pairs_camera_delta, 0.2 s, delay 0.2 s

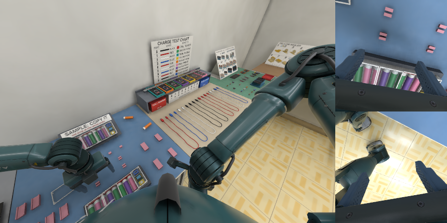R 89 279 403, -1 75 66, 22 -65 73, 86. L -269 264 438, 1 74 67, 74 -45 50, 94. Base. Head 0 41. Camera 562, 0 -75 -66

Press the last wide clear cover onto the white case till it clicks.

R: position x=+0 y=+0 z=+0 | L: position x=-118 y=+21 z=-4 rotation rx=-0.4 ry=-2.0 rz=-1.1 | base forward=+0 left=+0 turn_left=+0.0 | head pan=-0.1 tilt=-0.1
